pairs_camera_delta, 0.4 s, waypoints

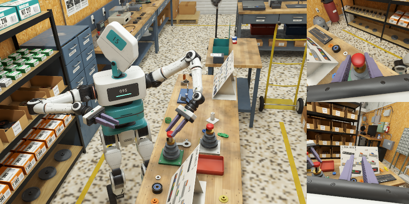R -201 117 1495, 84 31 -44, -54 47 -70, 24. L 99 177 1663, -63 77 -4, -54 -41 74, 43. Base. Camera 1203, -7 -86 -51

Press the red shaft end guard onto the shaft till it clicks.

R: position x=+0 y=+0 z=+0 | L: position x=+0 y=+5 z=+4 rotation rx=-0.5 ry=-0.2 rz=+0.5 grip=-9 | base forward=+0 left=+0 turn_left=+0.0
